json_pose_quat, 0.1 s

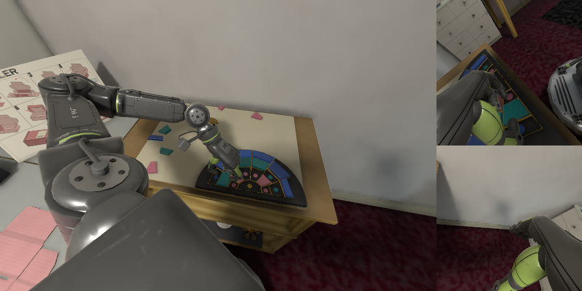R 520 -205 256, 0 0 -100, 100 0 0, 96, tips 15 -12 123, 21 106 124, 4 106 125, -13 107 122, -28 104 102. L 293 242 50, -16 -6 -99, -34 94 0, 22, tips 17 -21 107, 17 -72 108, 7 -44 70, -10 -41 62, -21 -39 56. Base. Head 44 49. Camera 77 55 536, 47 46 -75, 70 -72 0
{"right": {"position": [0.520, -0.205, 0.256], "rotation": [0.001, -0.707, -0.707, 0.001], "gripper": 0.096, "thumb": [0.015, -0.012, 0.123], "index": [0.021, 0.106, 0.124], "middle": [0.004, 0.106, 0.125], "ring": [-0.013, 0.107, 0.122], "little": [-0.028, 0.104, 0.102]}, "left": {"position": [0.293, 0.242, 0.050], "rotation": [0.082, 0.172, -0.982, 0.016], "gripper": 0.022, "thumb": [0.017, -0.021, 0.107], "index": [0.017, -0.072, 0.108], "middle": [0.007, -0.044, 0.070], "ring": [-0.010, -0.041, 0.062], "little": [-0.021, -0.039, 0.056]}, "base": [0.000, 0.000, 0.000], "head": [0.774, 0.852]}

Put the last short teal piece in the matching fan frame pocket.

{"right": {"position": [0.520, -0.205, 0.257], "rotation": [0.001, -0.707, -0.707, 0.000]}, "left": {"position": [0.290, 0.259, 0.063], "rotation": [0.078, 0.227, -0.971, 0.019], "gripper": 0.018, "thumb": [0.017, -0.024, 0.107], "index": [0.017, -0.070, 0.107], "middle": [0.007, -0.044, 0.075], "ring": [-0.010, -0.040, 0.066], "little": [-0.021, -0.040, 0.060]}}
